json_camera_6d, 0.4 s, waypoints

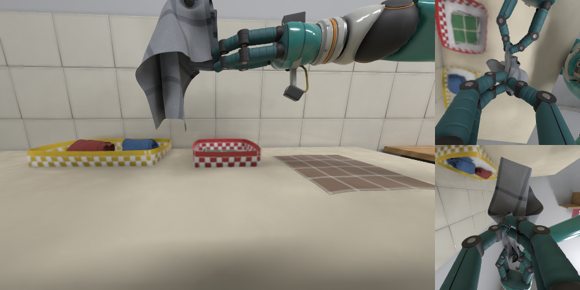R 8 -149 257, -98 7 17, -16 20 -97, 0, tips 0 -7 147, 12 4 147, -12 5 147. L -46 -235 235, 0 98 21, 17 21 -96, 0, tips 0 7 144, 12 -8 146, -12 -7 145. Base. Head -3 12. Camera 933, 0 -98 -21
{"right": {"position": [0.008, -0.149, 0.257], "rotation": [0.101, 0.977, 0.189, -0.155, 0.203, -0.967], "gripper": 0.000, "thumb": [0.000, -0.007, 0.147], "index": [0.012, 0.004, 0.147], "middle": [-0.012, 0.005, 0.147]}, "left": {"position": [-0.046, -0.235, 0.235], "rotation": [0.985, -0.038, 0.169, 0.173, 0.205, -0.963], "gripper": 0.000, "thumb": [0.000, 0.007, 0.144], "index": [0.012, -0.008, 0.146], "middle": [-0.012, -0.007, 0.145]}, "base": [0.000, 0.000, 0.000], "head": [-0.051, 0.210]}

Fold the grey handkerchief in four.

{"right": {"position": [0.009, -0.181, 0.251], "rotation": [0.114, 0.976, 0.188, -0.155, 0.204, -0.966], "gripper": 0.001, "thumb": [0.000, 0.009, 0.139], "index": [0.012, -0.008, 0.142], "middle": [-0.012, -0.006, 0.142]}, "left": {"position": [-0.045, -0.266, 0.227], "rotation": [0.985, -0.037, 0.168, 0.172, 0.206, -0.963], "gripper": 0.001, "thumb": [0.000, -0.002, 0.140], "index": [0.012, 0.000, 0.143], "middle": [-0.012, 0.000, 0.142]}, "base": [0.000, 0.000, 0.000], "head": [-0.050, 0.211]}
